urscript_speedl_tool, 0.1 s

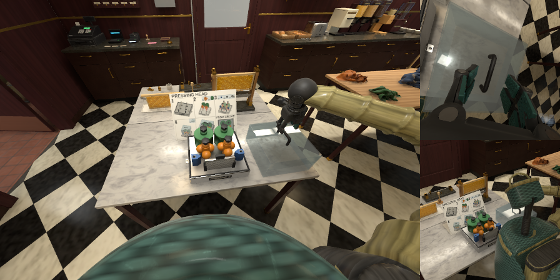R 382 457 523, 25 93 26, 94 -30 16, 58. Base. Camera 694, 0 73 68, 100 0 0

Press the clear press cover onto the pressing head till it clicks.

speedl(in_tool([0.000, 0.000, 0.000, 0.00, 0.00, 0.00]), a=5)
rq_move(122)
set_base([0.000, 0.000, 0.00])
